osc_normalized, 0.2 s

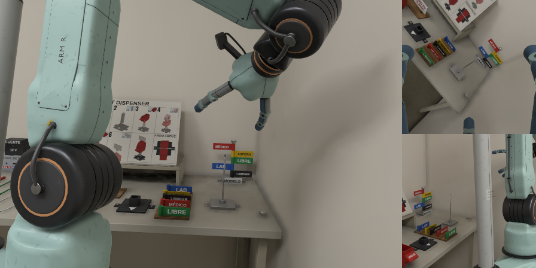R 271 -119 395, 58 68 -45, 81 -55 20, 142, tips 0 -82 147, 71 41 147, -71 41 147. Base. Camera -239 -380 407, 82 55 -16, 56 -83 4

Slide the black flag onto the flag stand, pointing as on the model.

[0.026, 0.048, -0.047, -0.044, 0.071, 0.014, -0.76, 0.000, 0.075, 0.000, -0.062, -0.037, 0.000, 0.062, -0.037, 0.000, 0.002, -0.001, 0.000]
